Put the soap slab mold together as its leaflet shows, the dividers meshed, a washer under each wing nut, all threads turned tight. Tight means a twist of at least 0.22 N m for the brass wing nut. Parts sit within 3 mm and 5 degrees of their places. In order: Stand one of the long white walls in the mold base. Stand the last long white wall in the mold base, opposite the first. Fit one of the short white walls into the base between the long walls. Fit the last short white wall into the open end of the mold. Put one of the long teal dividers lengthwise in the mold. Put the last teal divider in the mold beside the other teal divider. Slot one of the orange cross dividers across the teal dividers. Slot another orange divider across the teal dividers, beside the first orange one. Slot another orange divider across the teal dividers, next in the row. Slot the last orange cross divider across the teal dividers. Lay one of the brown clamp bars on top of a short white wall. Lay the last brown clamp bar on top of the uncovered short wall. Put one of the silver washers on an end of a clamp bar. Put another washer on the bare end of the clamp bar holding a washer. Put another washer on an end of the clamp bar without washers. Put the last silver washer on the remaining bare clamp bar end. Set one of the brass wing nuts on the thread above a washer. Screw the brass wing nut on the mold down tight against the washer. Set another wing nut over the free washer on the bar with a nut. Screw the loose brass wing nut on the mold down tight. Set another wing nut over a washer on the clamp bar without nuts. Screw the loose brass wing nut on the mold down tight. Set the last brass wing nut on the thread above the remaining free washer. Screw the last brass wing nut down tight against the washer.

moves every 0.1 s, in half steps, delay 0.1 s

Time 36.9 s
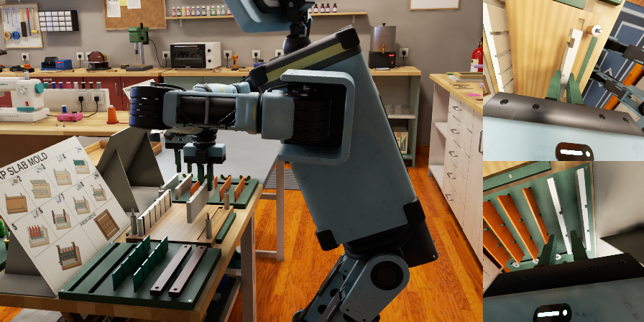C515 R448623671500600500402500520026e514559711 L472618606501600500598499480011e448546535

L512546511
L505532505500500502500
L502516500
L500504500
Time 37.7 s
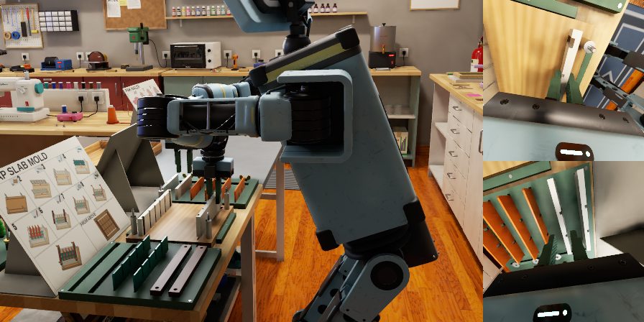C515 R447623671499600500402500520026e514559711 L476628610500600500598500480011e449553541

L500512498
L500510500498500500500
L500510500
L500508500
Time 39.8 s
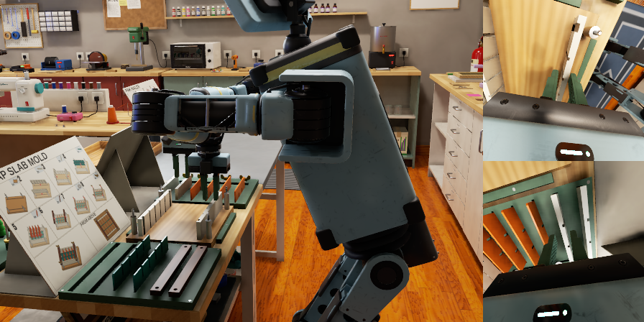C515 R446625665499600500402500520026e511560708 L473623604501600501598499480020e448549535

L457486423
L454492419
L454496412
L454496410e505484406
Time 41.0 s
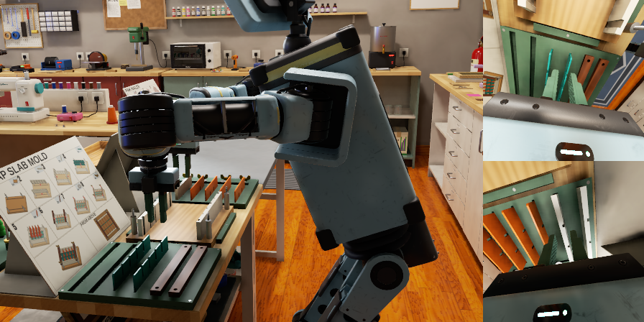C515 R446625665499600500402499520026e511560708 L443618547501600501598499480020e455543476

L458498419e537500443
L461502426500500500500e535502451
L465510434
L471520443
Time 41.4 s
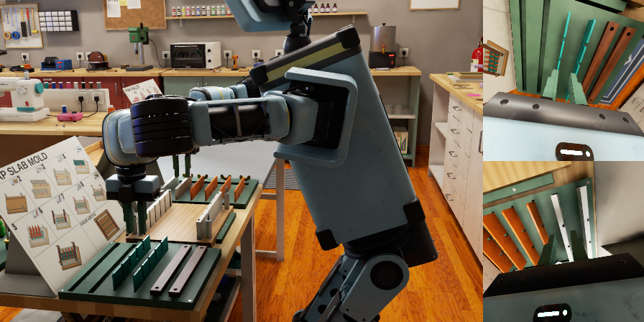C515 R446625665499600500402499520026e511560708 L434618530501600501598500480020e463542463

L481524462
L490522481
R500500500 L497514495
hold
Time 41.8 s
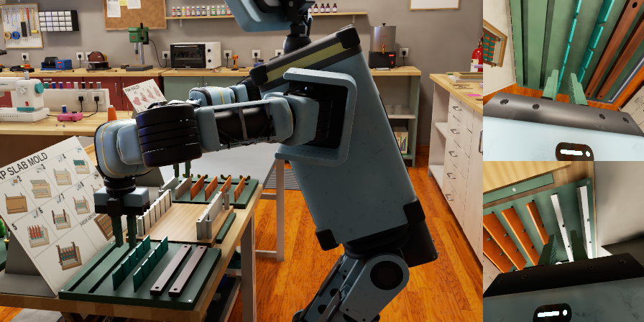C515 R446625665499600500402500520026e511560708 L430622523501600501598499480020e466545459

hold
hold
R499508498500500498500 L500500500
R499520496503498497500
R499534496
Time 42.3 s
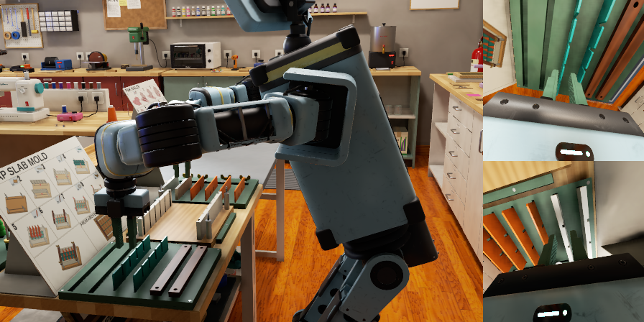C515 R446626665500600500402500520026e510560708 L430623523501600501598500480020e466545459

R499544498
R498538500
R500526500500500500474
R500512500
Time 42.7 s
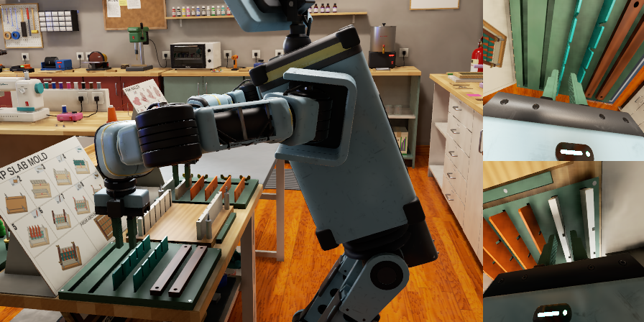C515 R446634664501600501402501519026e509564706 L430623523501600501598500480020e466545459

hold
hold
hold
R500490500
R500474498
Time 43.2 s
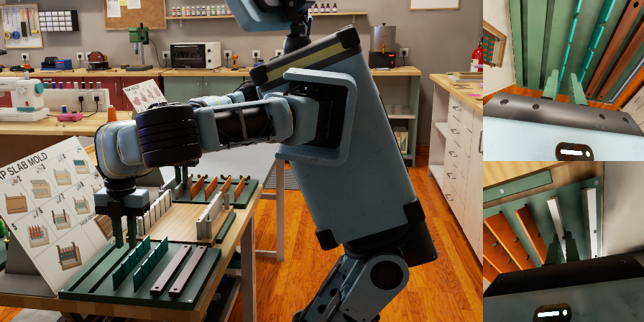C515 R446635664501600501402501519009e509564706 L430623523501600501598500480020e466545459

R499452496500502500500e499474506
R499434487500506500500
R500430467500516500500
R499438446500526500500
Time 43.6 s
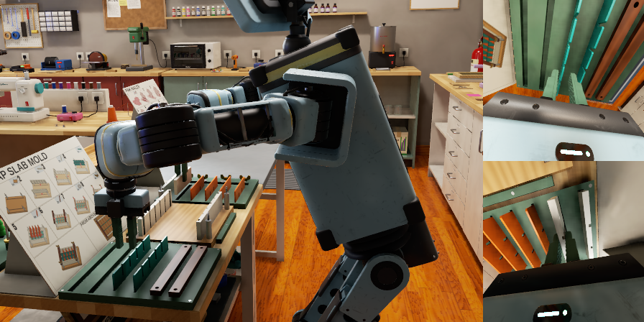C515 R446626663501600501402501521009e508560707 L430623523501600501598500480020e466545459

R498458427500536498500
R499476415500542498500
R499486407500546500500
R498492401500550500500
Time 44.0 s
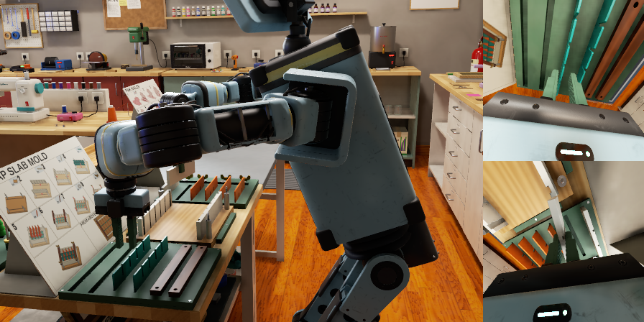C515 R446616648501600501411501545009e501558702 L430623523501600501598500480020e466545459

R497494398500552500500e446502443
R497494398500552500500e446500437
R497494396500552500500e449502432
R499494399500552500500
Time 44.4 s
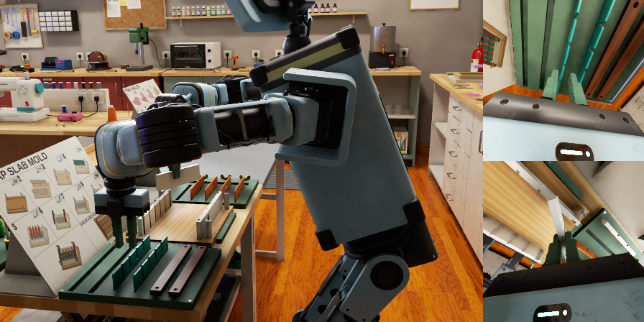C515 R445614626501600501435500576009e489558689 L430623523501600501598500480020e466545459

R499492399500552500500
R499496399500552500500
R496494400500550500500
R497494404500548500500
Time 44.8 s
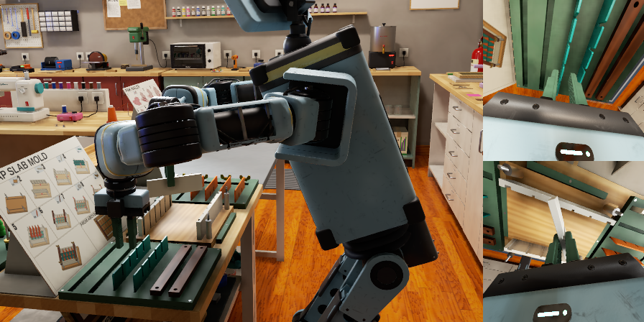C515 R445613603501600502469499595009e479560672 L430623523501600501598499480020e466545459

R499496415500544502500
R499500423500538502500
R499508432500534500500
R499518440500532500500
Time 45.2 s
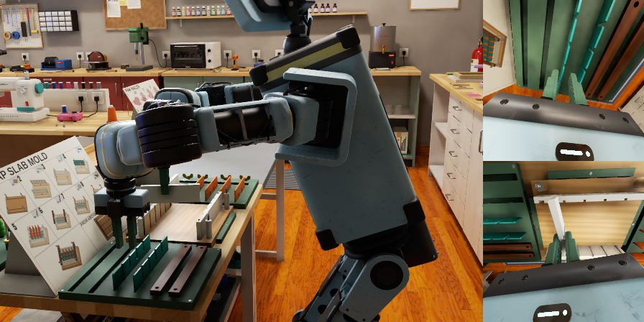C515 R444612584501600501502499600009e473560655 L430623523501600501598500480020e466545459

R500524461500522500500
R500524482
R499514496500502500500
hold
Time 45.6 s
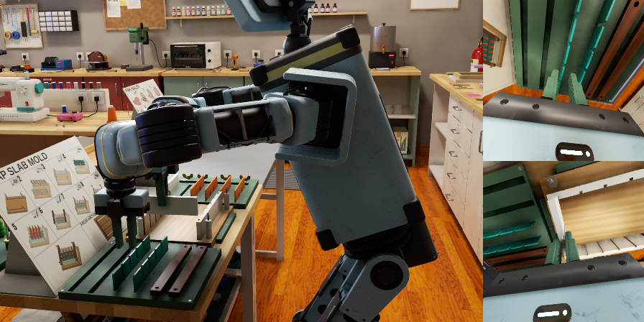C515 R444617575501600502518498598009e472563646 L430623523501600501598500480020e466545459

hold
R502504499500500502500
R504510499
R504512501
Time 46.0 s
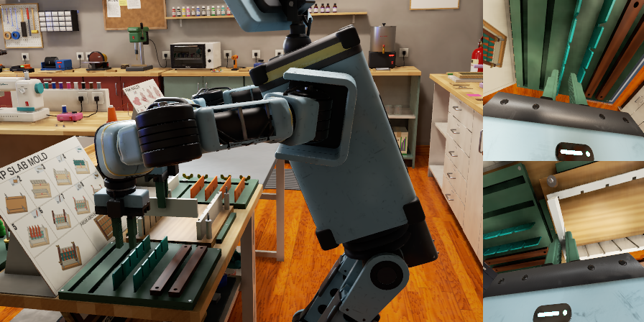C515 R444618575501600501519498598009e472564646 L430623523501600501598500480020e466545459

R502510500
R500508500
R500508500
hold
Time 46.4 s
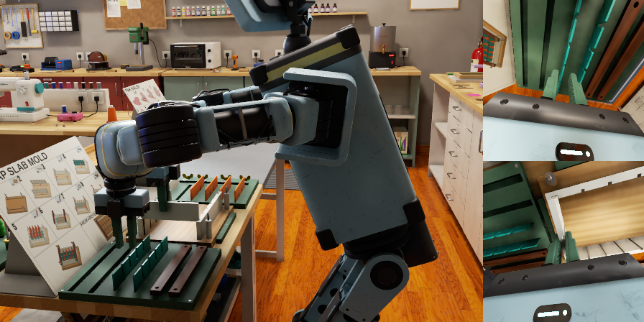C515 R445620575500600501519499598009e473565647 L430623523501600501598500480020e466545459

hold
hold
R500510500
R500520500
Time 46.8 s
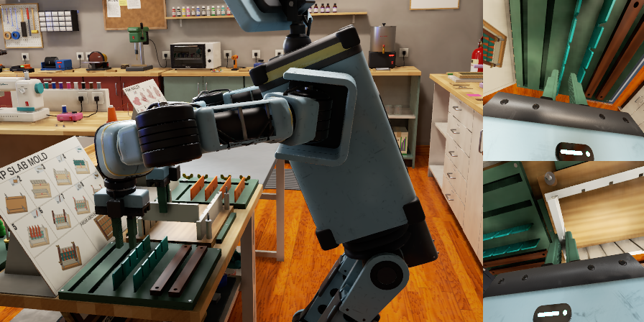C515 R445621575500600501519499598009e473565647 L430623523501600501598500480020e466545459

R500530500
R500536500
R500534500
R500528500
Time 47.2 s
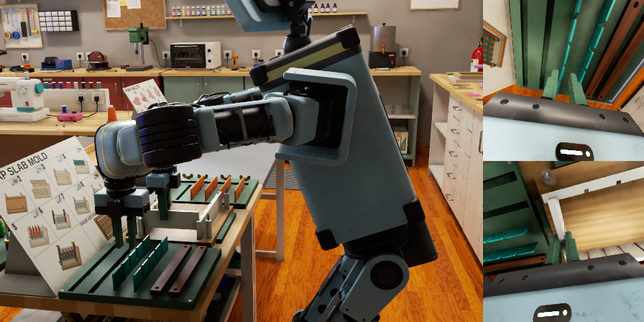C515 R445627575501600501518498598009e473568646 L430623523501600501598500480020e466545459

R500522500
R500514500500502500517
R500506500
hold
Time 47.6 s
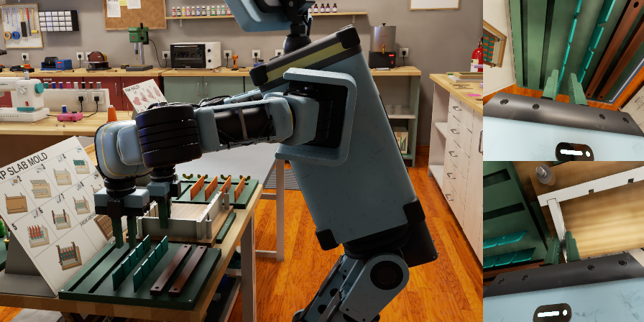C515 R445632575500600501519499598018e474571646 L430623523501600501598500480020e466545459

hold
R500498500
R500488500
R500474502500498500500
R499456514500492500500
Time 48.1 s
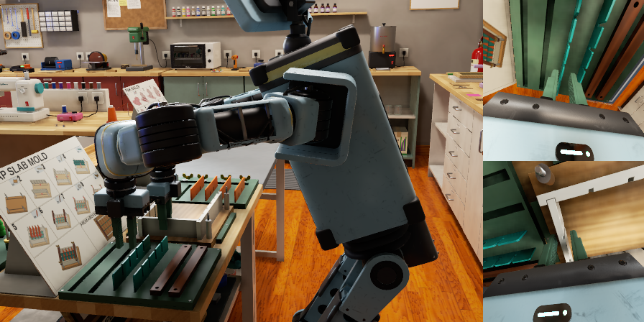C515 R445631575500600501519499598026e474571646 L430623523501600501598500480020e466545459

R497444530500486500500
R494452550498476500500
R493470568498466500500
R490486580500460500500
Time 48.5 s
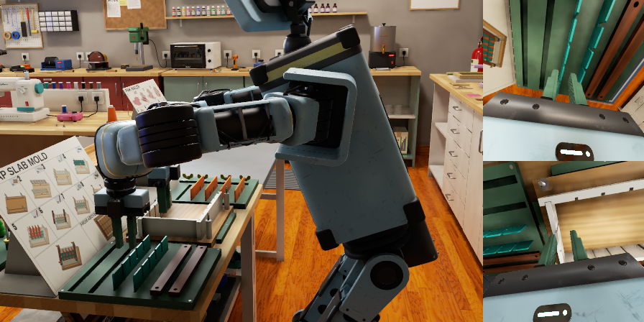C515 R444621581500600501508499600026e473565653 L430623523501600501598500480020e466545459

R489494586500458500500
R489500592500456498500
R490500598502452500500
R489500600500450500500
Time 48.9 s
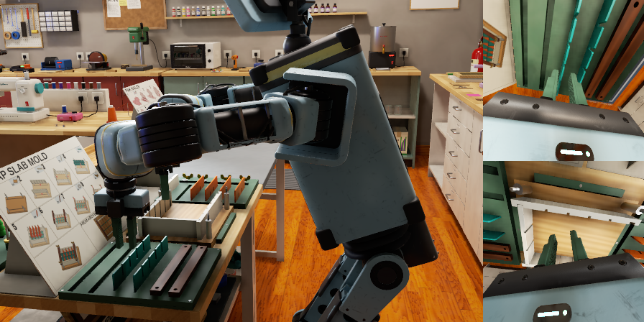C515 R442619600501600501477500597026e478563669 L430623523501600501598500480020e466545459

R489500600500450500500
R489500600500450500500
R487500600500450500500
R487500600500450500500e536484554
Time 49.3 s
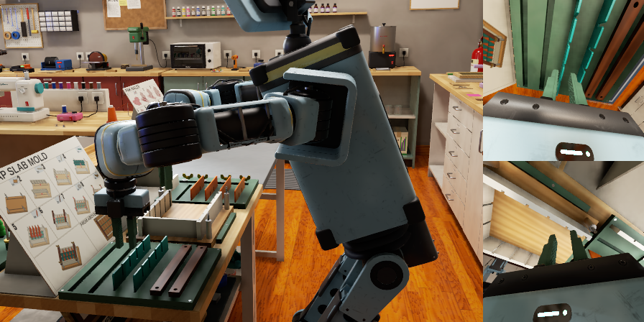C515 R439619622501600501442500581026e486561684 L430623523501600501598500480020e466545459

R489498600502450500500
R490498597502452500500
R489498592500454500500
R489504584500458500500
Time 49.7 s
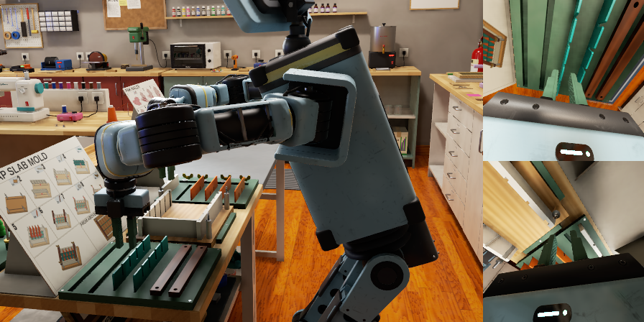C515 R437619644501600501416500554026e494558696 L430623523501600501598500480020e466545459

R491508576500462500500
R493514568500466500500
R493522560500472500500
R495526538502482500500
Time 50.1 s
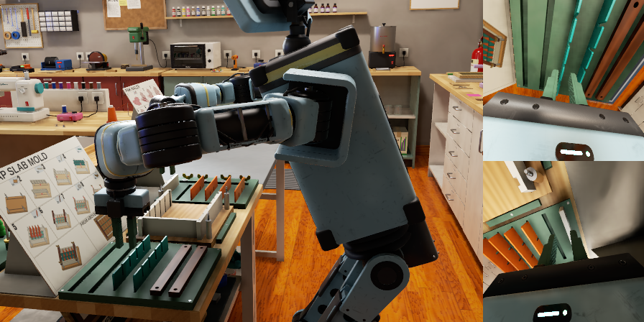C515 R435621661501600501404501528026e500558701 L430623523501600501598500480020e466545459

R498524518502490500500
R499514506
hold
hold
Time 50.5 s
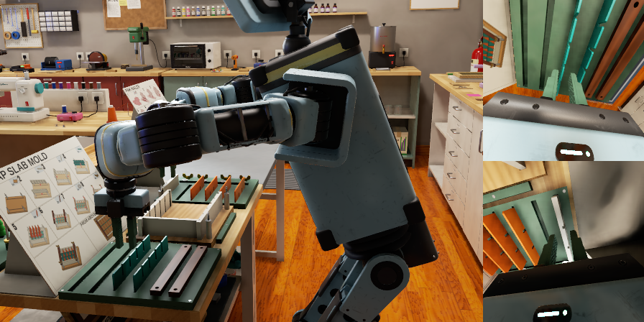C515 R434625667501600501402501518026e502560702 L430623523501600501598500480020e466545459

R502508499 L502500509
R502520499 L505500522
R500536500 L507500539
R500542500 L509502554e473494534
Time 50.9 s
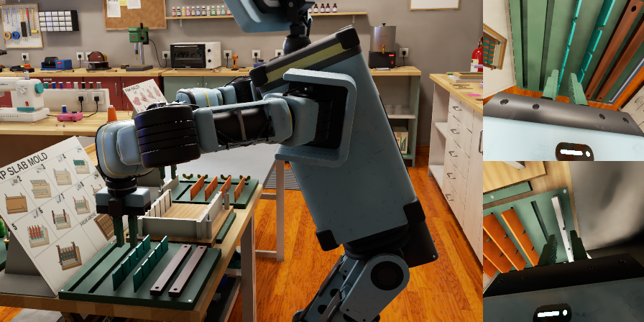C515 R435627666501600501402501519026e502560702 L431623526501600501598500480020e465545461

R500538500 L510504560e468494544
R500524500500500500474 L511506556
R500514498 L508512541
L504512524
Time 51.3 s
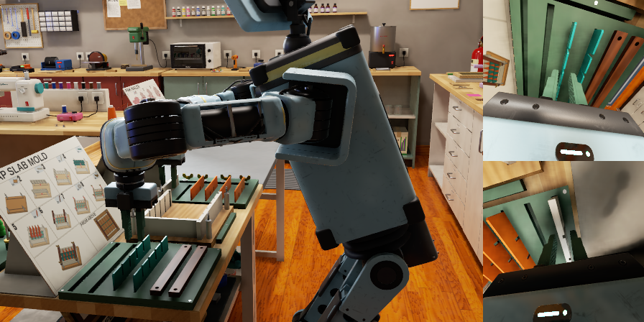C515 R435635666501600501402501519022e501564701 L433623538501600501598499480020e459545469

hold
L501502502
hold
R500498502
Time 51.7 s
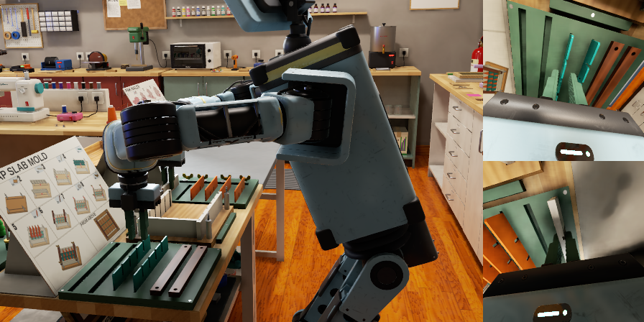C515 R434636666501600501402501519009e501564701 L434625541501600501598499480020e457546472

R500486500
R502474499500498500500
R509470488500486500500
R518472476500472500500
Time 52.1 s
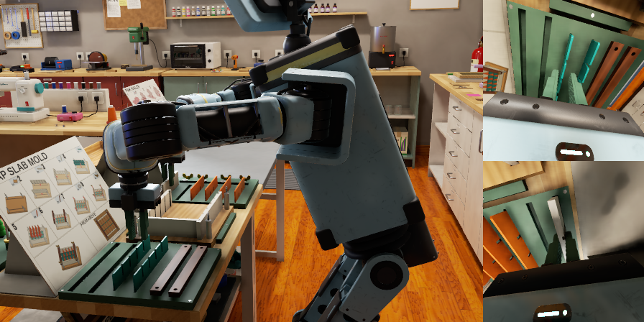C515 R435632666501600501401501517009e502563701 L434625541501600501598499480020e457546472

R523474467500464500500
R526476461500458500500
R532476452499446498500e498484501
R539474444499436498500e496482501
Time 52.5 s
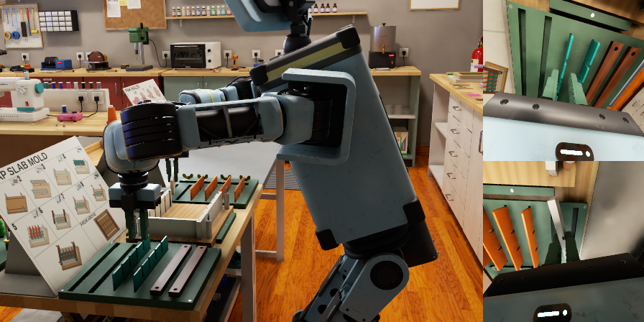C515 R440626658500600501401500487009e502560702 L434625541501600501598499480020e457546472

R545468437500426500500e494484499
R548466432500422500500e489484493
R548464430499420498500
R548468432499422498500
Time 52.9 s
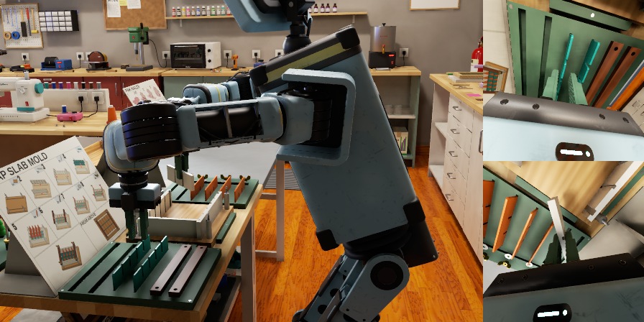C515 R450619644500600501424501435009e501556702 L434625541501600501598499480020e457546472

R540472440498434500500
R535480449500444500500
R532490456500450498500
R526502463500458498500
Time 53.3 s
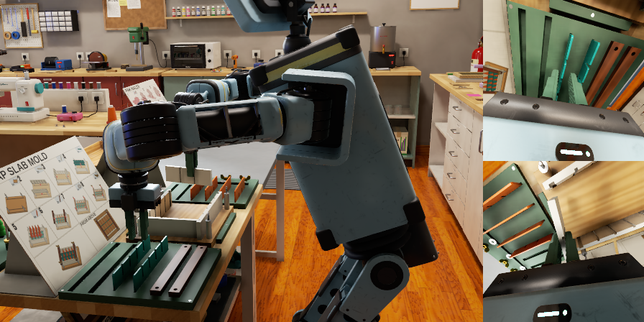C515 R459614632501600501464501407009e497554699 L434625541501600501598499480020e457546472

R516516475498472500500
R509522490498486500500
R503516497
hold
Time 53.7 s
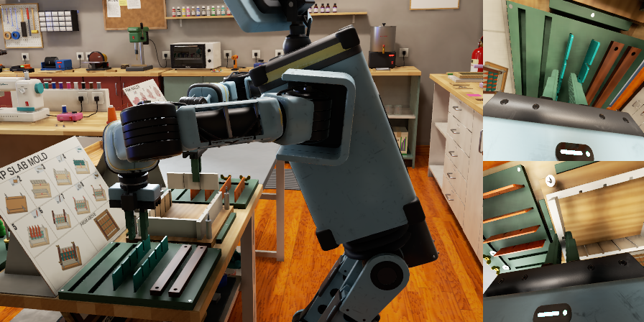C515 R462617627502600501482501402009e495556697 L434625541501600501598499480020e457546472

hold
hold
R500502502501502502500
R499506504
R499510504501500502500
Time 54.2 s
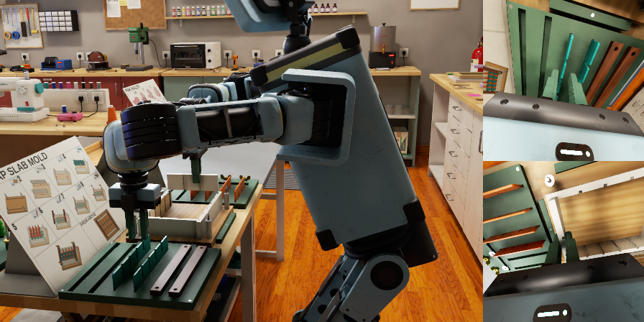C515 R462618627501600501481501402009e495556697 L434625541501600501598499480020e457546472

R500510502
R500510500
R500508500
hold
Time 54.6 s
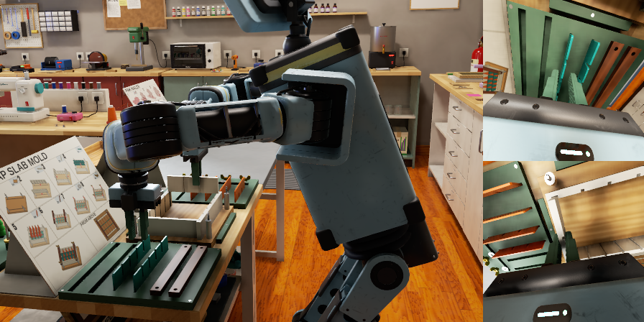C515 R462620628500600502481502402009e495557697 L434625541501600501598499480020e457546472

hold
hold
R500510500
R500522500e499504498 L500502500
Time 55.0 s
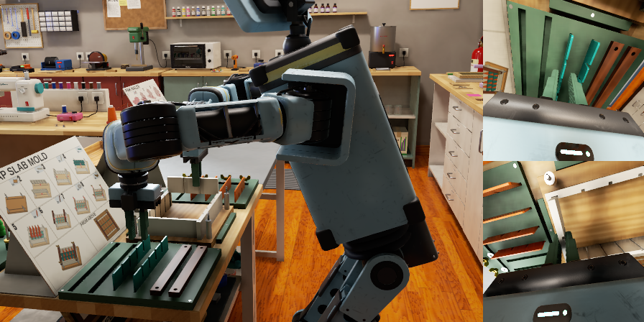C515 R462621628500600502481502402009e495558697 L434625541501600501598499480020e457546472

R500532500 L500510500
R500534500 L500520500
R500534500 L500534500500500502500
R500526500 L500542500
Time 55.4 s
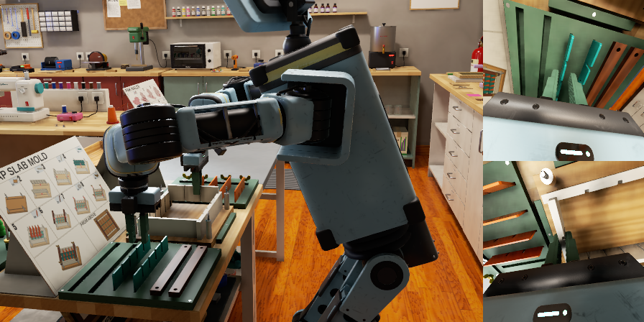C515 R462628628500600502481502402009e495560696 L434628541501600501598500480020e457547472

R500520500 L500538500
R500514500500500500517 L500526500500500500480
R500508500
L500502500
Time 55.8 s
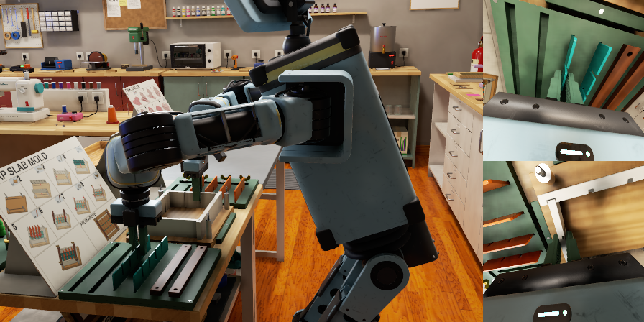C515 R462632628500600502481501402019e495563696 L434635541500600501598500480004e456551473

hold
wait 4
R500498500 L500498500
R500488500 L500488500
R501476502500502500500 L500474502e500480500
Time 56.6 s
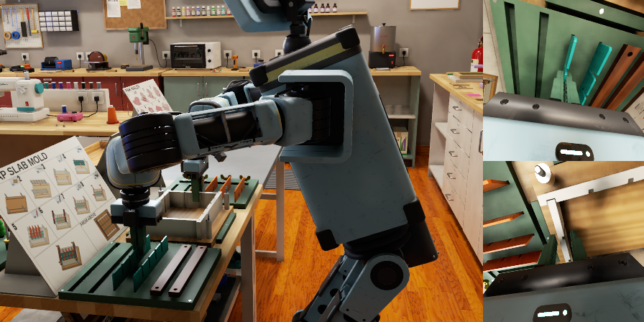C515 R462632628500600502481502402026e495563696 L434635541500600501598500480003e456551473

R504460509500512500500 L502452509
R504450517500522500494 L505436520
R507460531500536500500 L510436542
R510474542500548500500 L514446567
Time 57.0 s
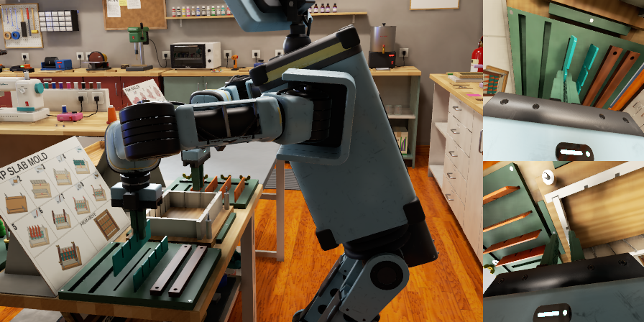C515 R462623630500600502469501405020e497559698 L435624544500600501598500480003e456546473

R512484552500560500500 L517464587
R512490559500568500500 L520478594e468486581
R514494561500574500500e550490537 L523486598e469488589
R515492564500576500500 L522488602e474494595
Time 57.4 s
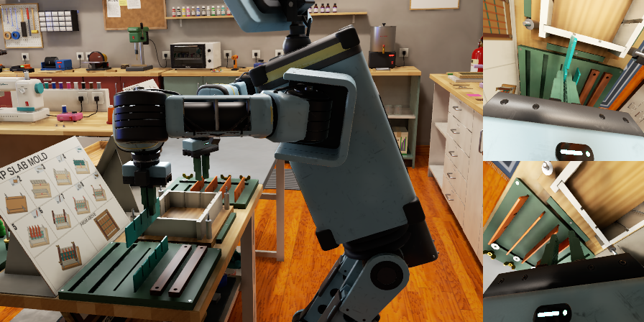C515 R465620642500600502429501430020e505557705 L438617563500600500598500480003e450542487

R515490564500576500500 L522488602e480498596
R516492562500576500500 L522488600e486500596
R513494557500568500500 L522488600500500500500e493500593
R513498549500558500500 L521490598e499500595
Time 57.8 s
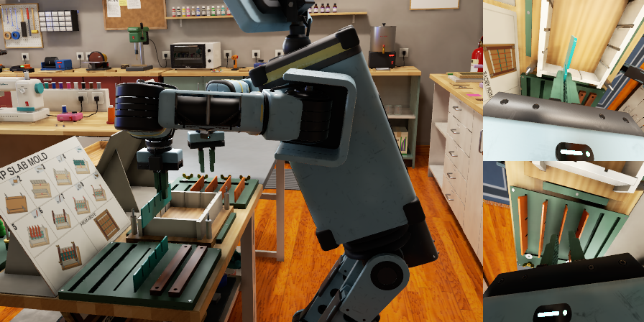C515 R468618656500600502402501480020e517555713 L443614585500600500598500480003e446541508

R510508542500552500500 L520492592
R507518537500544500500 L518494583
R504524524500526500500 L517504574
R503524511500512500500 L515514565
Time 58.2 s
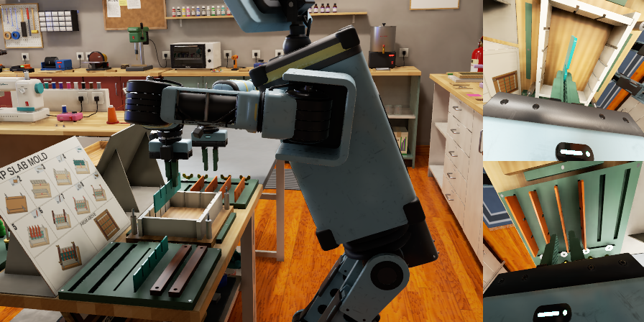C515 R470620665501600501401500516020e526555716 L448613604501600500598499480003e446542528

R501514502 L510522544
R500504500 L503522521
L500514506
hold
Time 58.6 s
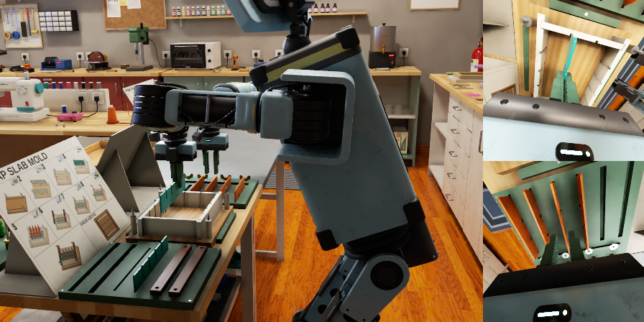C515 R471623665501600501402500519020e527557717 L449617613501600500598499480003e448545538

L500500500
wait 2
L500506500
L498510500
L498512500
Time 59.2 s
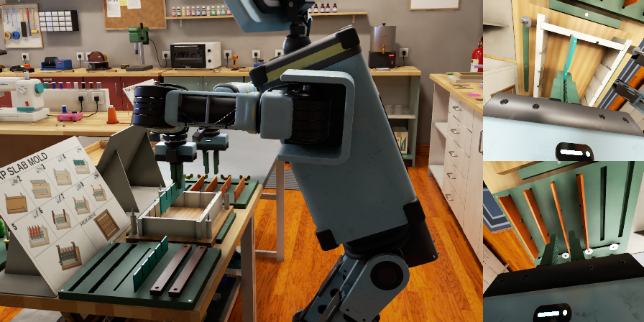C515 R471623665501600501402500519020e527557717 L449618613501600500598500480003e449546538

L498510500
L500510500
L500508500
hold
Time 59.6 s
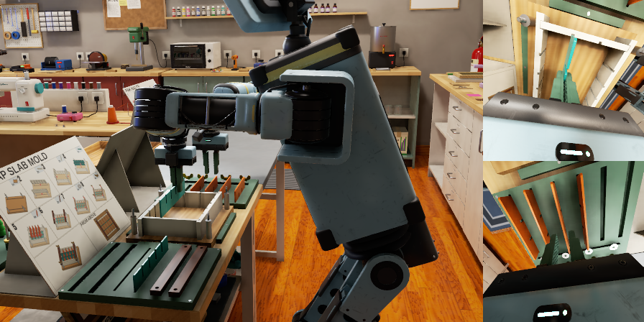C515 R471623665501600501402500519020e527557717 L449620613501600500598499480003e449547538

hold
hold
L500510500
L500522500
